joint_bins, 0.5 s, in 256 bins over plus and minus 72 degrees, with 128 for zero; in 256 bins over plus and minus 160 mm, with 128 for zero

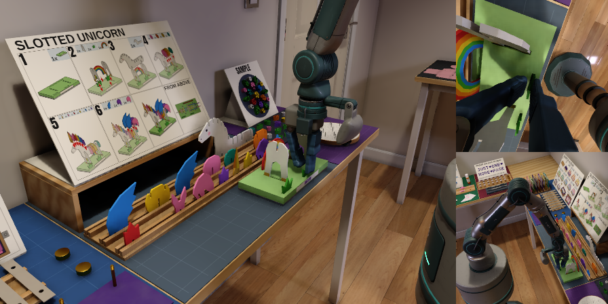R joints 24 41 120 0 21 -103, 446 -182 45, -2 1 -100, -98 18 2, 11. Torso joints 209. Base. Camera 245 666 471, 40 -82 -41, -90 -45 0

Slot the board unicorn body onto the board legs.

126 120 125 128 138 129 31 128 128 128 128
